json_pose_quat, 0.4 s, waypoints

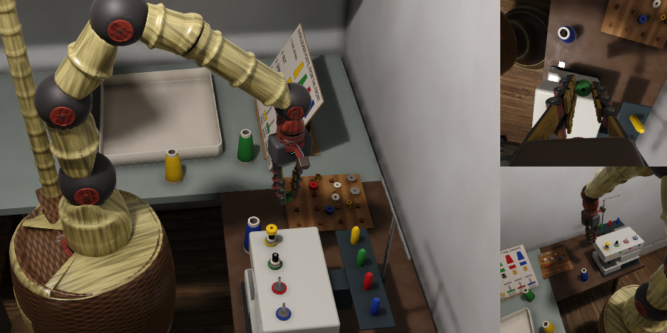R 470 -144 292, 0 1 -100, 99 -10 0, 24. Base. Camera -168 -1185 1521, 33 65 -69, 89 -46 0
{"arm": {"position": [0.470, -0.144, 0.292], "rotation": [0.003, -0.742, -0.670, -0.005], "gripper": 0.024}, "base": [0.000, 0.000, 0.000]}

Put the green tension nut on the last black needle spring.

{"arm": {"position": [0.407, -0.225, 0.314], "rotation": [0.005, -0.569, -0.822, -0.001], "gripper": 0.022}}
